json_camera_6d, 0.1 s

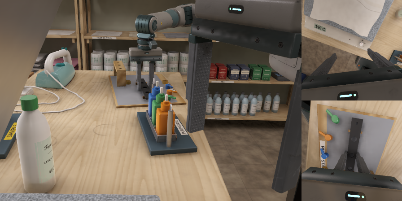R -25 -54 1224, -3 93 36, -98 5 -20, 36. L 96 52 339, -3 93 36, -51 -33 80, 128. Base. Camera 1278, 3 -93 -36
{"right": {"position": [-0.025, -0.054, 1.224], "rotation": [0.203, 0.361, -0.910, -0.979, 0.048, -0.199], "gripper": 0.036}, "left": {"position": [0.096, 0.052, 0.339], "rotation": [-0.862, 0.160, -0.481, -0.506, -0.326, 0.798], "gripper": 0.128}, "base": [0.000, 0.000, 0.000]}

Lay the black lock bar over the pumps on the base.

{"right": {"position": [-0.024, -0.078, 1.214], "rotation": [0.203, 0.362, -0.910, -0.979, 0.049, -0.199], "gripper": 0.030}, "left": {"position": [0.096, 0.052, 0.339], "rotation": [-0.862, 0.161, -0.481, -0.506, -0.327, 0.798], "gripper": 0.128}, "base": [0.000, 0.000, 0.000]}
